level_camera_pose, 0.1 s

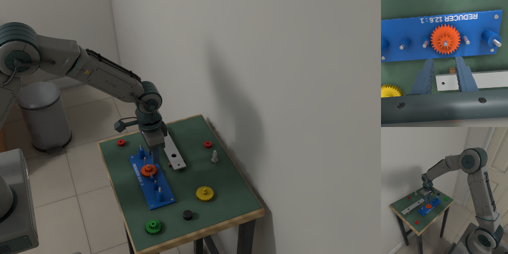R -132 934 934, 1 100 0, -38 0 93, 31. Base. Camera 1014, -1 66 75, 100 2 0
R467734484501600500462500593031 B500500500

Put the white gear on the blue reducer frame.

R479729487500600500462500593030
